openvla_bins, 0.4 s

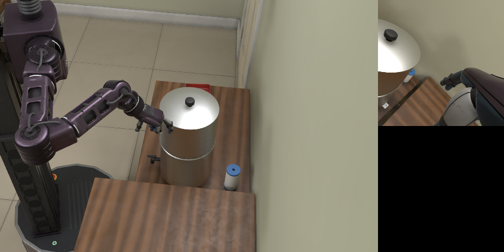R -110 10 1388, -3 66 75, 100 0 4, 81, tips 13 -11 103, 20 89 104, 5 90 105, -9 34 56, -18 33 50. Base. Camera 1368, 4 -67 -74

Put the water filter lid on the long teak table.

129 121 127 125 122 124 255 128 128 128 128 128 128 128 128 128 128 128 128 128 128 128 128 128 128
